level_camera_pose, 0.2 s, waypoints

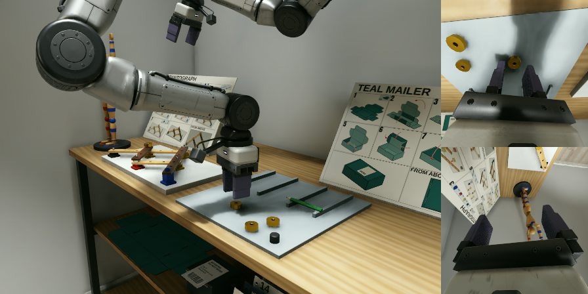R -128 -60 1193, -35 93 13, -50 -6 -86, 94. L 33 281 710, 0 100 0, -43 0 90, 35. Camera 336, 0 25 97, 100 1 0
R468485548465593513450494414094 L508570428500600500457500590035

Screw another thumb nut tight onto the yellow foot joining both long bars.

L508575428
